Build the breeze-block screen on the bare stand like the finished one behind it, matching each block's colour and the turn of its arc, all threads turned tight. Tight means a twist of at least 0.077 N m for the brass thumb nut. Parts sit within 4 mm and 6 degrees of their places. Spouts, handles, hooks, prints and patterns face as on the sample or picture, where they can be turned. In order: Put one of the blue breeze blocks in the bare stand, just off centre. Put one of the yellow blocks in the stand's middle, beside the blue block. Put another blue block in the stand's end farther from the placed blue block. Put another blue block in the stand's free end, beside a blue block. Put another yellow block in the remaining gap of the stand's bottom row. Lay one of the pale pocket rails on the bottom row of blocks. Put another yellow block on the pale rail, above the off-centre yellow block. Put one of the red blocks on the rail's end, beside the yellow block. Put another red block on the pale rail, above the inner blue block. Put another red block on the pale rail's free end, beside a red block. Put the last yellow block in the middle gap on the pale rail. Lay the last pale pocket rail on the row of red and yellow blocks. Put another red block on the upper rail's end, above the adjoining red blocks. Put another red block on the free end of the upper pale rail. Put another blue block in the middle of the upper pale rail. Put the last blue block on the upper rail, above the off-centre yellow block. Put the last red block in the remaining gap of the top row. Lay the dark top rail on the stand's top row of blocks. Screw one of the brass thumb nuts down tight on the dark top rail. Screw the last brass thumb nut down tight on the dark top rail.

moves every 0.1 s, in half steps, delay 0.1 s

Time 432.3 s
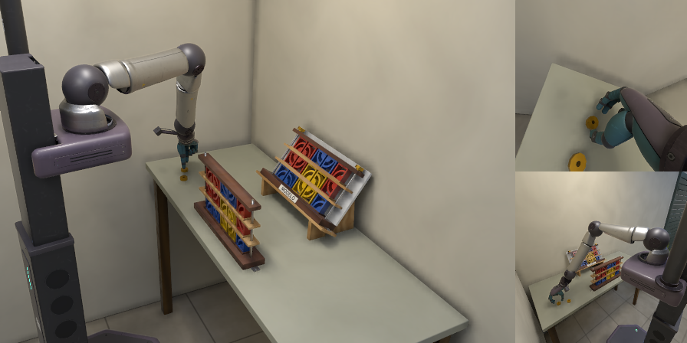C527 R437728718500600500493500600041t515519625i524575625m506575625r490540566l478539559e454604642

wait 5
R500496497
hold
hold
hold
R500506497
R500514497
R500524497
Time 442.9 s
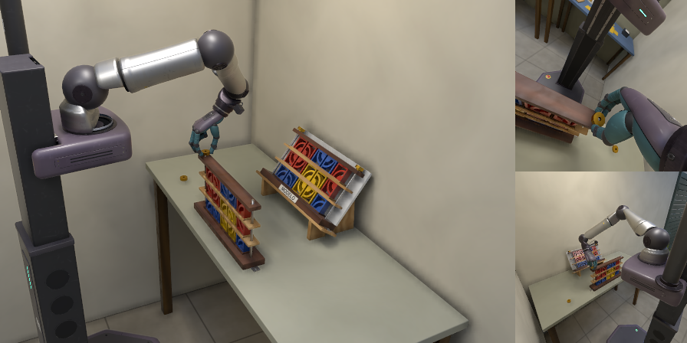C527 R465682648501600500403501474021t516529624i524565625m507565625r490543556l478542551e477583586

R499500499503638500500t500521493m499491496e496532347
R499500499503636500500
R497500497503636500500e471474391
R499500499500628500500
R497500500500616500500t500515496i499493498m500493498
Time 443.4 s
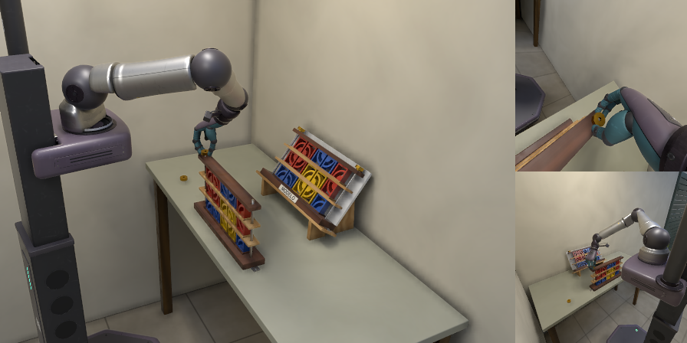C527 R465682647500600499425501566021t516529624i524565625m506565624r490543556l478542551e476586557

R497500500503592500500t500505499i500498499m500497499
R497500500503566500500t501499500i500501500m500501500
R499500499501538499500t501497500i500504500m500503500
Rt501496500i500505500m500505500
Rt500491500i500510500m500510500r500498504l501498502
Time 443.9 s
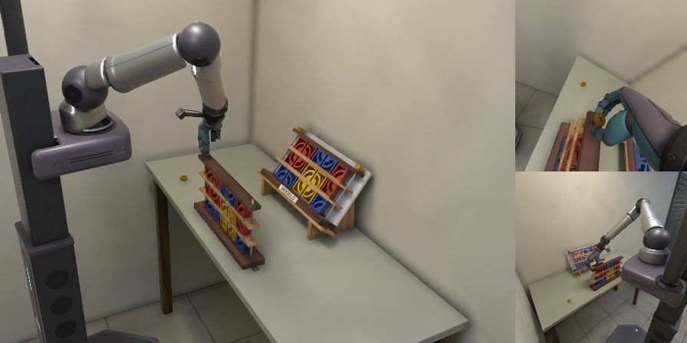C527 R465682647500600500479500598025t515526624i524566625m506567624r490543556l478542551e470570557

Ri500507500m500507500r500499503l501497503
Ri500505501m500504501r500498507l500499504
Rt500499501r500500504l500499503
R497498500500492500500r500499503
R499496499500480500500r500500502l500500502
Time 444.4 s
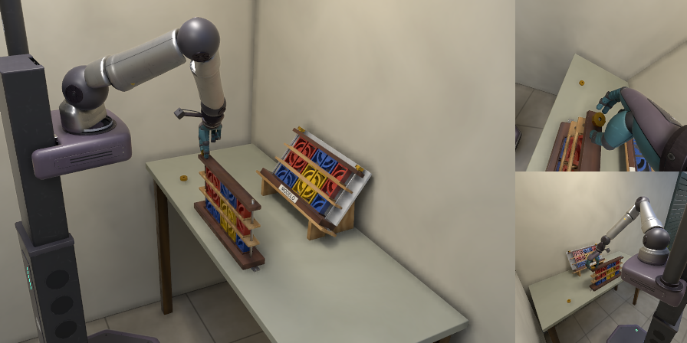C527 R465682647500600499482501598043t515518624i524576626m506575625r490541562l478540555e470569558

R499496499500456500500r500500502l500500502
R501496499500428500500r500500502
R500498500500400500500r500500502l501500502
R500496500500380500500
R500496500501368501500r500499501l501500502
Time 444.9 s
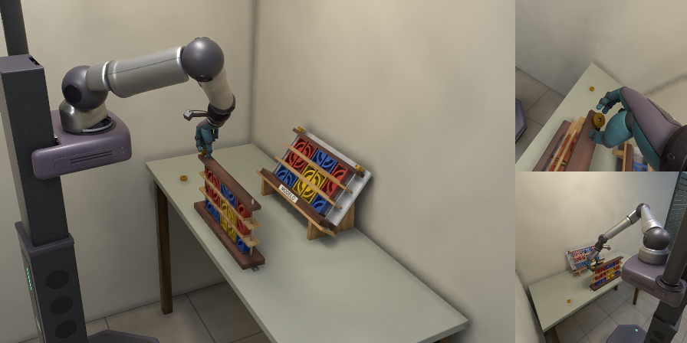C527 R465682647501600499448501586042t515519625i524576626m506575625r490541565l478539558e473582553

R499496501499362501500l500500501
R497496500499360501500
R496496502499360501500
R496496502500360500500
R496496502499360499500
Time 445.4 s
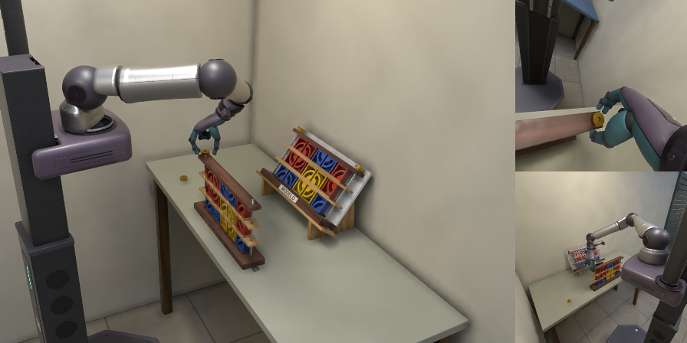C527 R465681648500600501400500505042t515519625i524576626m506575625r490540566l479539560e480596569

R497496500499360499500
R497498500499360499500e488492604
R497498500499360499500
R496498499499360499500e481470576
R496498499500360497500e473442570
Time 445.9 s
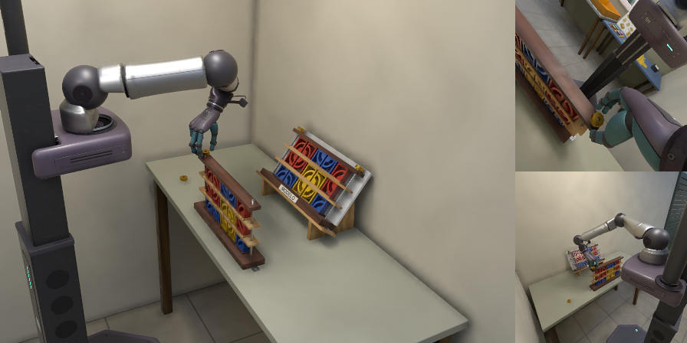C527 R465681648499600501442501419042t515519625i524576626m506575625r490540566l479539560e479595591

R497498497500360497500
R499498499500360497500
R497498497499360499500
R497498497499360499500
R497498497499360499500e491452476
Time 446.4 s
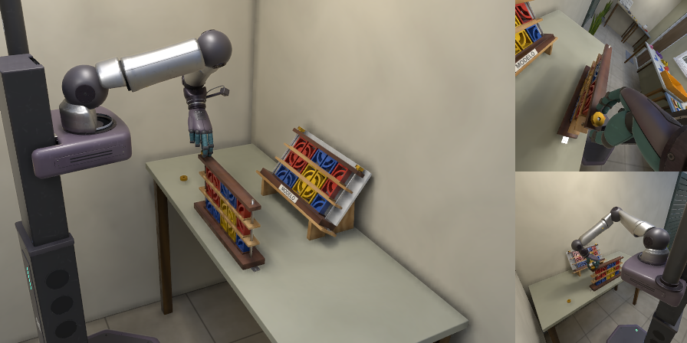C527 R465681648500600501538501408042t515519625i524576626m506575625r490540566l479539560e475584601

R498498496500362500500
R498498496500362500500
R498498496500362500500e494446422
R498498496500360500500
R498498496501360499500
